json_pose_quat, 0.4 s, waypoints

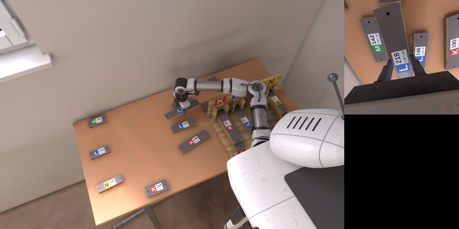R 771 124 84, 1 0 -100, -100 -10 -1, 45. Base. Camera 11 433 1322, 51 -17 -84, -38 -93 -5
{"arm": {"position": [0.771, 0.124, 0.084], "rotation": [0.001, -0.741, 0.671, -0.003], "gripper": 0.045}, "base": [0.000, 0.000, 0.000]}

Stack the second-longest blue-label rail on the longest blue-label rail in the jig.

{"arm": {"position": [0.713, 0.043, 0.208], "rotation": [-0.004, -0.851, 0.525, 0.000], "gripper": 0.035}}
